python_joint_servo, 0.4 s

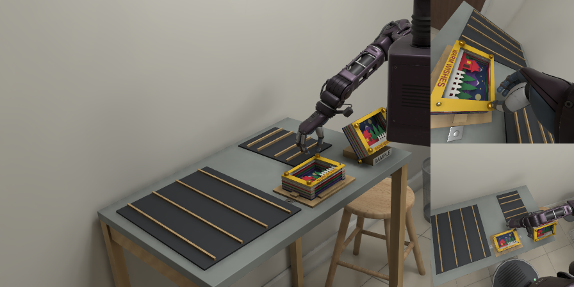R joints 80 66 -111 129 44 -38 39, 395 -146 81, -1 0 -100, 73 69 0, 19, tips 14 23 105, 18 55 105, 3 56 105, -11 56 102, -23 57 92. Torso joints 684. Base. Camera -205 1254 834, 51 -75 -42, -85 -51 -11
arm.servo_j([1.395, 1.152, -1.929, 2.247, 0.764, -0.665, 0.676])
arm.gripper.move(0.019)
arm.move_thumb(0.014, 0.023, 0.105)
arm.move_index(0.018, 0.055, 0.105)
arm.move_middle(0.003, 0.056, 0.105)
arm.move_ring(-0.011, 0.056, 0.102)
arm.move_little(-0.023, 0.057, 0.092)
torso.move(0.684)
base.move(0.000, 0.000, 0.000)

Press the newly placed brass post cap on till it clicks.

arm.servo_j([1.360, 1.191, -1.967, 2.263, 0.665, -0.623, 0.714])
arm.gripper.move(0.020)
arm.move_thumb(0.013, 0.023, 0.105)
arm.move_middle(0.003, 0.055, 0.105)
torso.move(0.685)
